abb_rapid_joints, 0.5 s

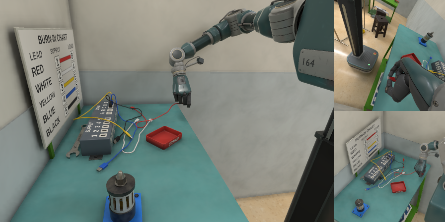R joints 62 97 -91 105 120 -66 -85, 278 -394 890, -21 -9 -97, 12 99 -12, 0, tips 15 35 106, 19 56 107, 7 45 63, -10 43 56, -22 42 51. Torso joints 738. Base. Camera 516 368 1194, -17 -91 -39, -98 17 4
MoveAbsJ [62.0,96.9,-91.3,105.4,120.3,-66.1,-85.0], vmax, fine, tool0;
g_MoveTo 0.2;
Set_thumb [15.5,35.1,105.5];
Set_index [18.7,55.8,107.4];
Set_middle [6.6,44.8,62.9];
Set_ring [-10.4,43.1,56.1];
Set_little [-21.9,41.6,51.1];
Set_torso [737.8];
Set_base [0.0,0.0,0.0];

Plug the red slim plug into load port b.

MoveAbsJ [56.6,87.1,-95.6,93.0,126.5,-71.6,-98.1], vmax, fine, tool0;
g_MoveTo 0.0;
Set_thumb [17.5,48.1,99.5];
Set_index [21.8,42.3,98.8];
Set_middle [6.6,44.6,63.1];
Set_ring [-10.7,42.7,55.6];
Set_little [-21.2,41.0,51.7];
